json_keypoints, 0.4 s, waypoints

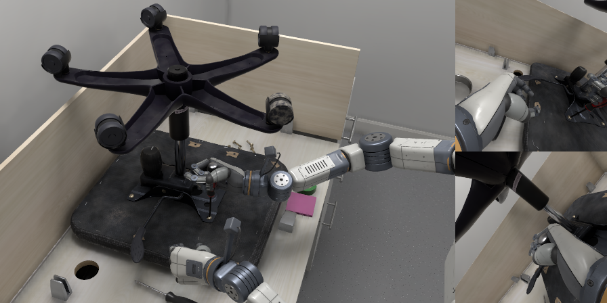R 695 -43 214, 65 76 1, 76 -65 0, 0, tips 17 63 108, 20 41 66, 5 39 66, -10 36 62, -24 35 60. L 640 79 137, 28 -77 -58, -94 -35 0, 15, tips 15 -26 125, 15 -68 125, 7 -43 74, -10 -40 66, -21 -39 59. Camera 344 779 1033, 23 -74 -63, -95 -32 3
{"right": {"points": [616.5, -133.6, 212.5, 687.5, -36.4, 214.4, 702.6, -49.5, 214.3], "thumb": [17.1, 62.7, 108.0], "index": [20.4, 41.2, 66.2], "middle": [5.0, 39.3, 65.8], "ring": [-10.0, 35.6, 61.8], "little": [-23.6, 34.8, 59.6]}, "left": {"points": [605.5, 170.8, 205.8, 623.2, 72.7, 136.8, 655.8, 84.7, 136.9], "thumb": [15.1, -25.7, 124.7], "index": [15.0, -67.6, 125.2], "middle": [6.7, -43.3, 73.9], "ring": [-10.3, -39.8, 66.2], "little": [-21.4, -39.4, 59.4]}}

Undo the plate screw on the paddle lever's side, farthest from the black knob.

{"right": {"points": [616.4, -134.6, 204.8, 687.6, -37.5, 205.6, 702.6, -50.6, 205.6], "thumb": [16.5, 78.5, 96.1], "index": [20.2, 41.1, 60.1], "middle": [5.9, 41.3, 61.8], "ring": [-10.0, 36.7, 56.9], "little": [-22.8, 35.4, 55.6]}, "left": {"points": [605.6, 170.6, 205.6, 623.2, 72.4, 136.8, 655.9, 84.4, 136.8], "thumb": [15.1, -25.8, 124.7], "index": [15.1, -68.0, 125.9], "middle": [6.6, -43.5, 73.8], "ring": [-10.4, -39.8, 66.4], "little": [-20.9, -39.3, 59.1]}}
